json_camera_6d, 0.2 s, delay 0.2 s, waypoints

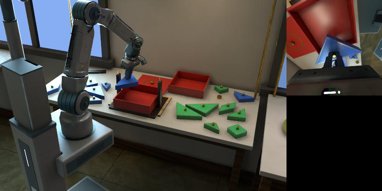R -85 -104 1726, -18 78 60, -60 40 -69, 13. Base. Camera 939, 0 -87 -50
{"arm": {"position": [-0.085, -0.104, 1.726], "rotation": [0.778, 0.488, -0.395, -0.602, 0.398, -0.693], "gripper": 0.013}, "base": [0.000, 0.000, 0.000]}

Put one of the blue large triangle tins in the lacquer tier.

{"arm": {"position": [-0.085, -0.075, 1.743], "rotation": [0.778, 0.487, -0.396, -0.602, 0.400, -0.691], "gripper": 0.000}, "base": [0.000, 0.000, 0.000]}
